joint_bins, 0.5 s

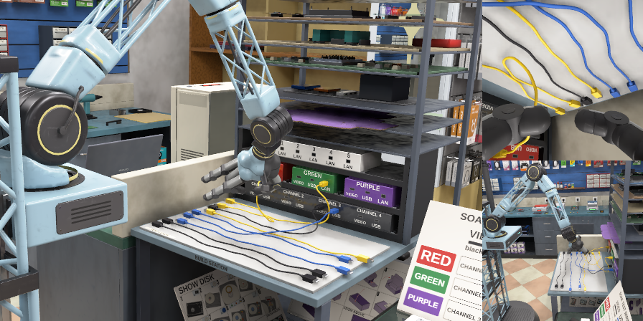R joints -6 42 -16 115 -95 -44 -44, 724 74 119, 30 53 -80, -82 57 7, 22, tips 0 -24 158, 30 123 159, 0 22 160, -30 125 157. Torso joints 630. Base. Camera -443 -998 579, 71 67 -23, 69 -72 3

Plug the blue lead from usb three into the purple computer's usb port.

108 136 131 114 83 116 130 37 128 128 128 128 128 128 128 128 128 128 128 128 128 128 128 128
